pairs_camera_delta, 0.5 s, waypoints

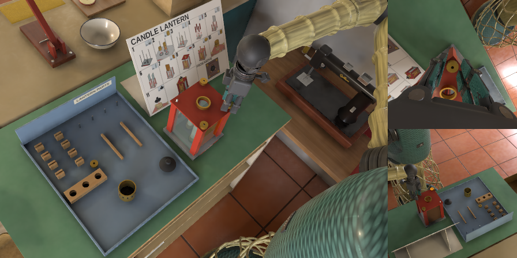R 116 -85 1066, -17 51 85, -17 83 -53, 33. Base. Camera 1056, 17 -51 -85

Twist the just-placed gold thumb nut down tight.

position x=+0 y=+1 z=+0 rotation rx=-8.9 ry=+26.6 rz=+44.4 grip=-15
